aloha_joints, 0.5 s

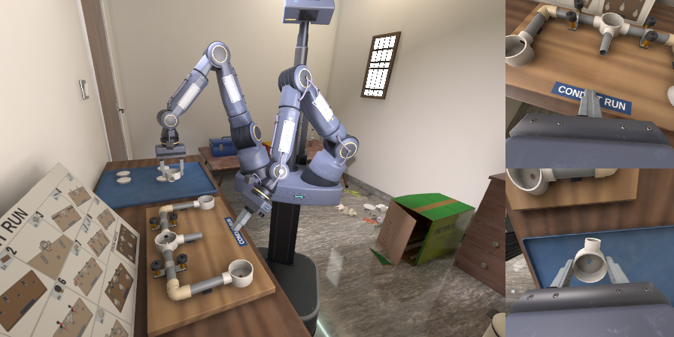R joints 10 6 -41 118 -13 42 101, 250 -465 102, 0 0 -100, 60 -80 0, 60. L joints -63 64 -33 114 -26 -25 34, 443 -130 35, 51 -47 -72, -67 -74 1, 0. Torso joints 533. Base. Camera 1032 40 478, -91 -19 -36, -22 97 4
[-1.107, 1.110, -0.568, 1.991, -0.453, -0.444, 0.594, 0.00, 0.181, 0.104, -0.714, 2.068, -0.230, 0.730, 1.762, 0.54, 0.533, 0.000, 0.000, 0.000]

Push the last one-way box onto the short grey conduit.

[-1.086, 1.128, -0.547, 1.986, -0.474, -0.402, 0.603, 0.00, 0.126, 0.110, -0.585, 2.101, -0.308, 0.740, 1.299, 0.45, 0.531, 0.000, 0.000, 0.000]
